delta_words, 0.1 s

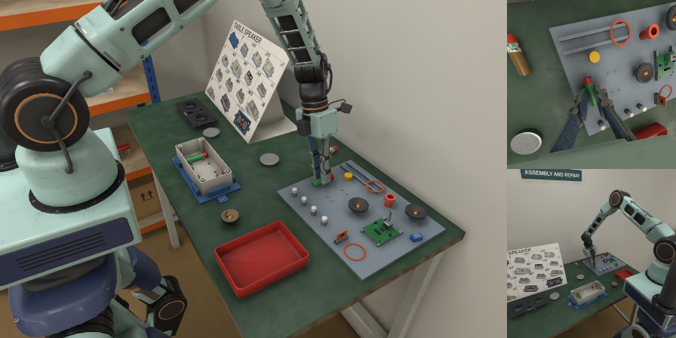R 162 599 733, 13 97 -22, 48 -26 -84, 17. Base. Camera 635, -2 62 79, 100 3 0

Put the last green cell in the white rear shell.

R left 1 up 3 close 17 B500500500
